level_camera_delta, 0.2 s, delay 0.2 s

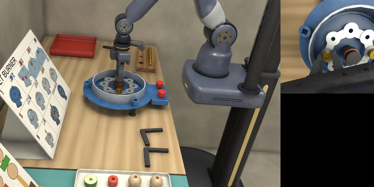R -20 613 1172, 0 100 0, 29 0 -96, 25. Base. Camera 701, 6 51 86, 99 -11 0

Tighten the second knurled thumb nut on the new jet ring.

R500500500500500500515 B500500500
